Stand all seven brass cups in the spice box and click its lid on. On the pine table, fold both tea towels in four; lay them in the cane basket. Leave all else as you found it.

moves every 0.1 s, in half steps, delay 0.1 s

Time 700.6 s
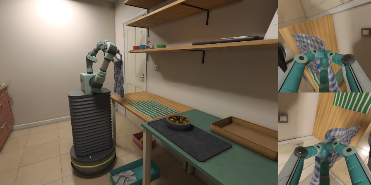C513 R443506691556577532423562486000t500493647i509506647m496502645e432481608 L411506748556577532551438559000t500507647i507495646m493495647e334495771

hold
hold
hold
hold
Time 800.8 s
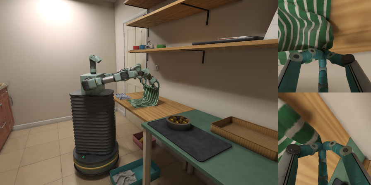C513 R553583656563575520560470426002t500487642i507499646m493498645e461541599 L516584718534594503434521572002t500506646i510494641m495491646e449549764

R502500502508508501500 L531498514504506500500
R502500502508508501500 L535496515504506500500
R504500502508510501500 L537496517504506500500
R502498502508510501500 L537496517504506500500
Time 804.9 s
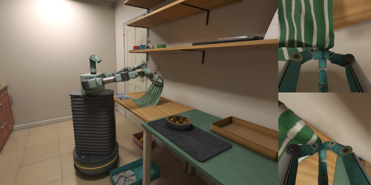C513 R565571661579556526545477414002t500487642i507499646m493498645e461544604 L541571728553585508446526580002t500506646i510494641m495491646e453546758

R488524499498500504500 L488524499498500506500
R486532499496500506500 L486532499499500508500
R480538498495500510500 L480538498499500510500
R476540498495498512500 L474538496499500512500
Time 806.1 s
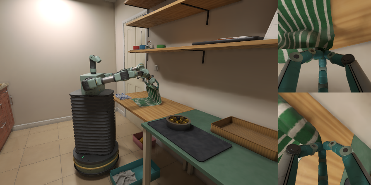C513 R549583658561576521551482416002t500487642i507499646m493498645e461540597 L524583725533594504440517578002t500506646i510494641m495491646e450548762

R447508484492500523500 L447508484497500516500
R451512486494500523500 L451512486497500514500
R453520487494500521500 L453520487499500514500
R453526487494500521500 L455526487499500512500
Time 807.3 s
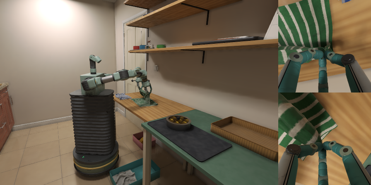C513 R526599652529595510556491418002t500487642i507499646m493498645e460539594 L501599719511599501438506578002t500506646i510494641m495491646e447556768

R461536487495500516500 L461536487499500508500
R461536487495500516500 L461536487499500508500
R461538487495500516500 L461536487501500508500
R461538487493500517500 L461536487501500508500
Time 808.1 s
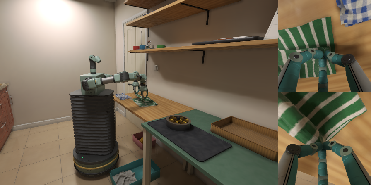C513 R513613648510599504558497418002t500487642i507499646m493498645e461544592 L488613715502600500437501578002t500506646i510494641m495491646e445564770

R475526490497500510500 L475526490
R477520492497500508500 L477522492
R483516493496500506500 L481516493500500502500
R486510495498500504500 L488510495
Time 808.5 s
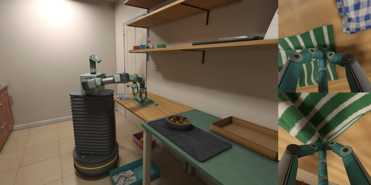C513 R509618646505600502558499418002t500487642i507499646m493498645e462546592 L484618713501600500438500578002t500506646i510494641m495491646e444567771

R492506497 L492504497
R496500496500500502500
R498498498
L498498498
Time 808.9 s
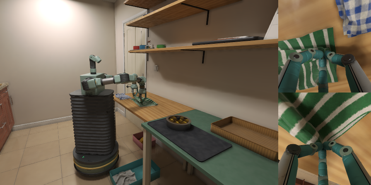C513 R508619646503600501558499418002t500487642i507499646m493498645e462546592 L484619713500600500438500578002t500506646i510494641m495491646e444567771

hold
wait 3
R500498498
hold
hold
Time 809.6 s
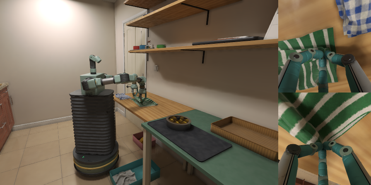C513 R509619646503600501558499418002t500487642i507499646m493498645e462547592 L484619713500600500438500578002t500506646i510494641m495491646e444567771

hold
R494500496 L494500496
R488506495 L488506495
R483512491498498502500 L481512493500498500500
R479518492 L479516492
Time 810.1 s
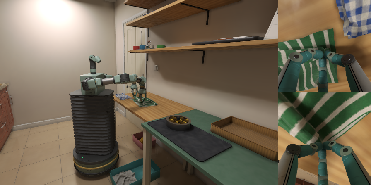C513 R508620646503600501558499418002t500487642i507499646m493498645e462547592 L483620713500600500438500578002t500506646i510494641m495491646e444568771

R479520490498498504500 L477520492
R477522490498500504500 L477522492
R477522490 L477522494
R477522492 L477520494
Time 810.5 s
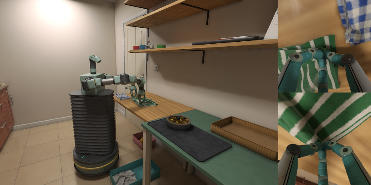C513 R504624644501600500558500419002t500487642i507499646m493498645e462549589 L479624711500600500437500578002t500506646i510494641m495491646e443571771

R481520493 L481518493
R486514495 L486512495
L490508497
R494502496
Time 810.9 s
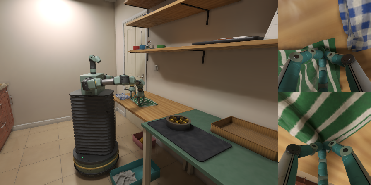C513 R502627644500600500558500419002t500487642i507499646m493498645e462550588 L476627711500600500437500578002t500506646i510494641m495491646e442573772

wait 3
Ri471488477 Lt500479486m525520478
Rt500506497i481494486m518496488 Lt500489492i491505495m516515486
Rt500493502i502506497m498507498 Lt500508499i505498502m496503497
Rt500484504i517515500m483516501 Lt500521500i515492505m481495500
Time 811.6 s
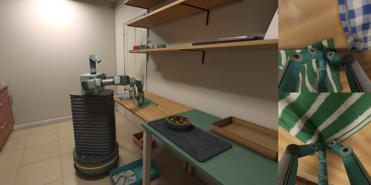C513 R501628644500600500558500419003t500487642i507499646m493498645e462550588 L476628711500600500437500578002t500507646i510494641m495492646e442573772

Rt500482505i520516501m480518502 Lt500524501i517490506m478492501
Rt500487503i518513502m481514503 Li514491504m481490502
Rt500496501i509505501m491506501 Lt500507501i506496501m491495501
Ri502501501m497501501 Li501499500m498499500
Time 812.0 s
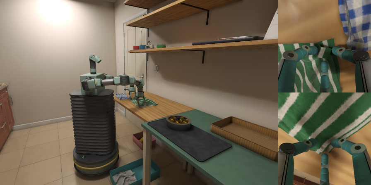C513 R502628644500600500558500419044t500469647i526515646m475515646e462550588 L476628711500600500437500578044t500530646i526485647m475485646e442573772

hold
Rm501499500
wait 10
R498486498 L498484498
R498472498e500498500 L498472498
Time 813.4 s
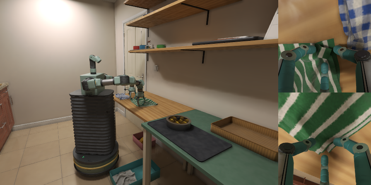C513 R501627644500600500558500419044t500470647i526515647m474515646e462550588 L476627711500600500437500578044t500530647i526485646m474485646e442573772

R498452498e498484500 L498452498
R498442498e496474502 L498442498
R496442498500506500500 L500442498500504500500
R496450500500514500500 L500450498500508500500
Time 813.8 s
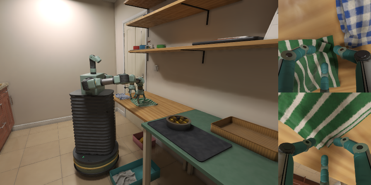C513 R501619644500600500558500418044t500470647i526515647m474515646e461546587 L476619711500600500437500578044t500530647i526485646m474485646e443568772

R496460500500526500500 L506460500500514500500
R496470502500534500500 L514468499500518500500
R494474504500538500500 L524476500500522500500
R492478507502540500500 L530478500500522500500
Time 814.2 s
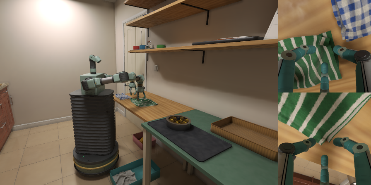C513 R501613644500600500542500409044t500470647i526515647m474515646e461542587 L479613711500600500445500584044t500530647i526485646m474485646e444564771

R490480507502540500500 L536480499500522500500
R490482507500540500500 L540480499500522500500
R490484507500540500500 L544484499500524500500
R491486511500540500500 L548484498500524500500
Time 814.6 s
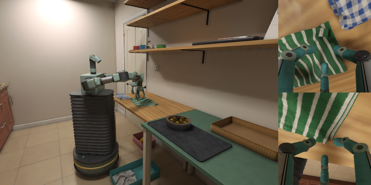C513 R500610646500600500519500402044t500470647i526515647m474515646e460541588 L486610711500600500457500590044t500530647i526485646m474485646e447561768

R489488511500540500500 L550488498502522500500
R489488511500538500500 L550488496502522498500
R489490511500538500500 L548490496500522498500
R489492511500540500500 L544492495500522498500
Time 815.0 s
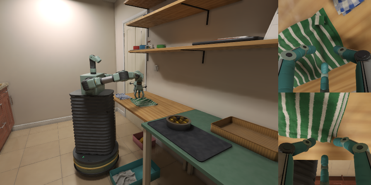C513 R499609648500600500496500400044t500470647i526515647m474515646e460540589 L495609711500600500470500595044t500530647i526485646m474485646e450559764

R489494513500540500500 L540494493500522500500
R489496511500540500500 L535494491500522500500
R489498511502540500500 L533496491500524500500
R491498511502540500500 L531496490500524498500
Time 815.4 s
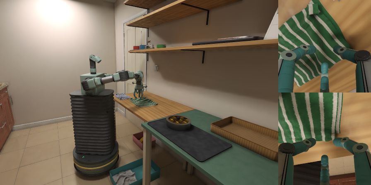C513 R497608650500600500471500404044t500470647i526515647m474515646e460540590 L502608710499600500484500599044t500530647i526485646m474485646e453557760

R491498513500540500500 L529498490500524498500
R491496513500538500500 L529498488500524498500
R491498513500540500500 L529498488500524500500
R491498513500540500500 L529496488500524500500
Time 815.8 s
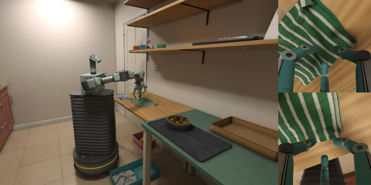C513 R496608653500600500449500414044t500470647i526515647m474515646e461541592 L507609708500600499498501600044t500530647i526485646m474485646e456556756

R491498515500540500500 L529496486502524500500
R491498515500540500500 L527498486502524498500
R491498517500540500500 L527498486500524498500
R493500517500540500500 L527498486500522498500
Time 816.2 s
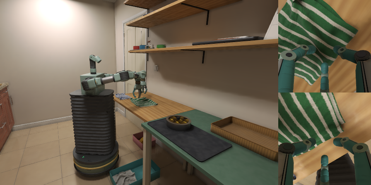C513 R495608656500600500430500429044t500470647i526515647m474515646e461541594 L513609706500600500513500599044t500530647i526485646m474485646e459555751

R493500517500538500500 L527498484500522500500
R493500517500538500500 L527500484500524500500
R493500517500540500500 L527500482500524500500
R493500519500540500500 L527498482500524498500
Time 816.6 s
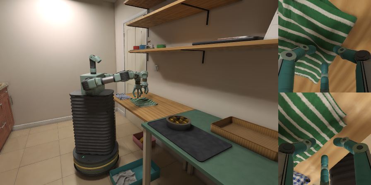C513 R494609658500600500417500444044t500470647i526515647m474515646e461542596 L517609704499600500525500597044t500530647i526485646m474485646e461554747

R491500519500540500500 L525498480500524498500
R492500521500540500500 L525500480500524498500
R494502521500540498500 L525502480500524500500
R493502519502538498500 L523502480500524500500
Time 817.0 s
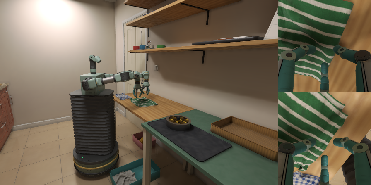C513 R494609663500600500405500469044t500470647i526515647m474515646e461543600 L523610700500600500540501591044t500530647i526485646m474485646e464554740

R493502517502536500500 L521502480500522500500
R493502517500532500500 L517502481502520498500
R495502514500528500500 L515502483502516498500
R495502512500522500500 L511500485500514500500
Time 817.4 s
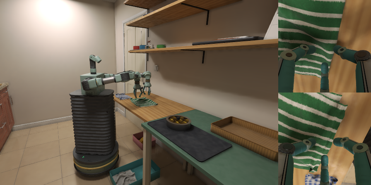C513 R493610666500600500401500489044t500470647i526515647m474515646e461545603 L527610697500600500552500586044t500530647i526485646m474485646e466554735

R495500508500518500500 L507500489500510500500
R496500506500512500500 L505500490500508500500
R496498502500508500500
hold
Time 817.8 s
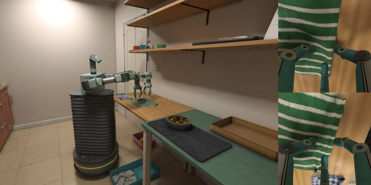C513 R493611667500600500400500498044t500470647i526515647m474515646e461545604 L528611696500600500556500583044t500530647i526485646m474485646e467554732

hold
L496496498
R498498498
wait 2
R496502504500502500500 L498500496
R497506512500504500500 L500506496500502500500
